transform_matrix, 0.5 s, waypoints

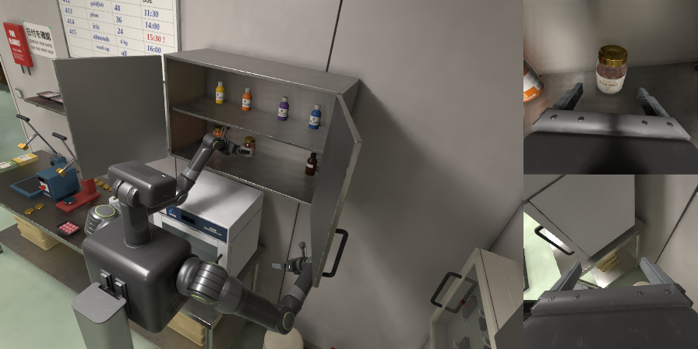R 606 -323 1105, 30 72 -62, 85 -50 -18, 110. L 807 78 1527, 88 -23 -42, -26 -97 0, 102. Camera -401 -579 2194, 79 34 -51, 45 -89 10
right matrix: 0.445 0.845 0.296 0.606 0.473 -0.503 0.723 -0.323 0.760 -0.182 -0.624 1.105; gripper: 0.110
left matrix: 0.408 -0.256 0.876 0.807 -0.111 -0.967 -0.231 0.078 0.906 -0.003 -0.423 1.527; gripper: 0.102

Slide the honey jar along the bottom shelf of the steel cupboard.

right matrix: 0.445 0.845 0.297 0.606 0.474 -0.503 0.722 -0.323 0.760 -0.180 -0.624 1.104
left matrix: 0.409 -0.256 0.876 0.886 -0.108 -0.967 -0.233 0.062 0.906 0.001 -0.423 1.518
